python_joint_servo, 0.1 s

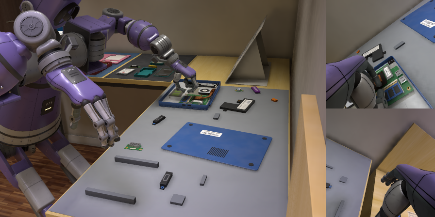R joints 120 58 -57 119 -109 97 -126, 514 -216 220, 0 0 -100, 100 0 0, 96, tips 15 -12 123, 21 106 124, 4 106 125, -13 107 122. L joints 108 125 -91 135 62 -41 40, 321 459 40, 2 0 -100, -96 -27 -2, 1, tips 18 -35 106, 18 -59 108, 7 -44 71, -10 -40 66. Torso joints 312. Base. Camera 983 -604 514, -55 74 -39, 82 58 -5
right.servo_j([2.088, 1.017, -0.987, 2.082, -1.909, 1.694, -2.206])
right.gripper.move(0.096)
right.move_thumb(0.015, -0.012, 0.123)
right.move_index(0.021, 0.106, 0.124)
right.move_middle(0.004, 0.106, 0.125)
right.move_ring(-0.013, 0.107, 0.122)
left.servo_j([1.880, 2.180, -1.592, 2.350, 1.083, -0.709, 0.695])
left.gripper.move(0.001)
left.move_thumb(0.018, -0.035, 0.106)
left.move_index(0.018, -0.059, 0.108)
left.move_middle(0.007, -0.044, 0.071)
left.move_ring(-0.010, -0.040, 0.066)
torso.move(0.312)
base.move(0.000, 0.000, 0.000)

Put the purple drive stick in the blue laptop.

left.servo_j([1.889, 2.194, -1.546, 2.356, 1.147, -0.743, 0.655])
left.move_middle(0.007, -0.044, 0.073)
